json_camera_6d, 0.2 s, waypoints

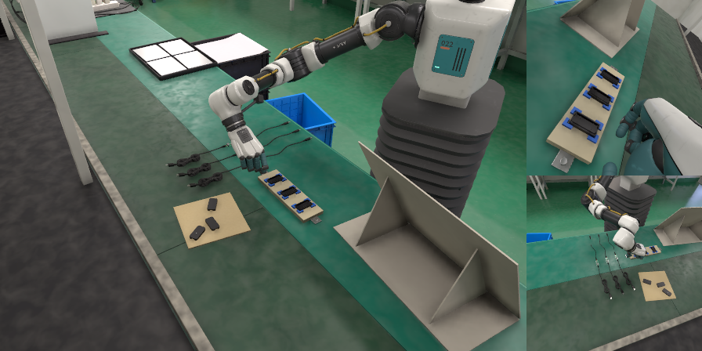R -20 -18 1262, 11 77 63, 54 49 -69, 20, tips 17 23 106, 17 71 108, 6 44 74, -10 40 66, -21 39 60. Base. Camera 810, -1 -79 -61
{"arm": {"position": [-0.020, -0.018, 1.262], "rotation": [0.836, -0.413, 0.360, 0.537, 0.486, -0.690], "gripper": 0.020, "thumb": [0.017, 0.023, 0.106], "index": [0.017, 0.071, 0.108], "middle": [0.006, 0.044, 0.074], "ring": [-0.010, 0.040, 0.066], "little": [-0.021, 0.039, 0.060]}, "base": [0.000, 0.000, 0.000]}

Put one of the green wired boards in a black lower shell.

{"arm": {"position": [-0.021, -0.021, 1.265], "rotation": [0.837, -0.411, 0.362, 0.536, 0.483, -0.692], "gripper": 0.020, "thumb": [0.017, 0.022, 0.107], "index": [0.017, 0.072, 0.108], "middle": [0.006, 0.044, 0.073], "ring": [-0.010, 0.040, 0.066], "little": [-0.021, 0.039, 0.060]}, "base": [-0.025, -0.015, 0.012]}
